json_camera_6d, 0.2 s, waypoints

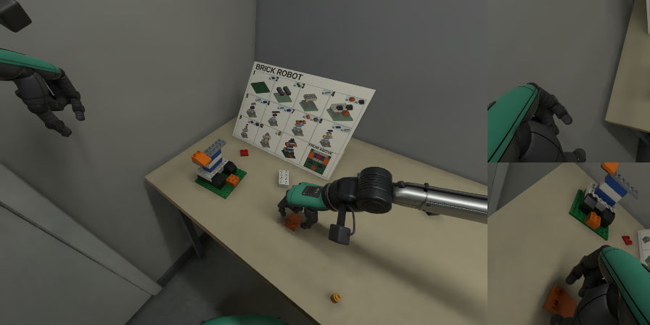R 133 150 494, -1 71 70, -79 -43 43, 28, tips 15 17 124, 15 76 126, 6 44 75, -10 40 66, -21 39 60. L -322 -77 347, 0 72 70, 12 69 -71, 21, tips 15 -21 124, 15 -72 125, 7 -43 74, -10 -40 66, -22 -39 60. Base. Head -2 40. Camera 488, 0 -71 -70
{"right": {"position": [0.133, 0.150, 0.494], "rotation": [-0.609, 0.551, -0.571, -0.793, -0.431, 0.431], "gripper": 0.028, "thumb": [0.015, 0.017, 0.124], "index": [0.015, 0.076, 0.126], "middle": [0.006, 0.044, 0.075], "ring": [-0.010, 0.040, 0.066], "little": [-0.021, 0.039, 0.060]}, "left": {"position": [-0.322, -0.077, 0.347], "rotation": [0.993, -0.085, 0.083, 0.119, 0.693, -0.711], "gripper": 0.021, "thumb": [0.015, -0.021, 0.124], "index": [0.015, -0.072, 0.125], "middle": [0.007, -0.043, 0.074], "ring": [-0.010, -0.040, 0.066], "little": [-0.022, -0.039, 0.060]}, "base": [0.000, 0.000, 0.000], "head": [-0.037, 0.694]}

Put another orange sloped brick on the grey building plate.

{"right": {"position": [0.134, 0.159, 0.502], "rotation": [-0.609, 0.551, -0.570, -0.793, -0.431, 0.430], "gripper": 0.028, "thumb": [0.015, 0.017, 0.124], "index": [0.015, 0.077, 0.126], "middle": [0.006, 0.043, 0.075], "ring": [-0.010, 0.041, 0.066], "little": [-0.021, 0.039, 0.060]}, "left": {"position": [-0.322, -0.077, 0.347], "rotation": [0.993, -0.085, 0.083, 0.118, 0.693, -0.711], "gripper": 0.021, "thumb": [0.015, -0.022, 0.124], "index": [0.015, -0.072, 0.125], "middle": [0.007, -0.043, 0.075], "ring": [-0.010, -0.040, 0.065], "little": [-0.021, -0.039, 0.060]}, "base": [0.000, 0.000, 0.000], "head": [-0.037, 0.694]}
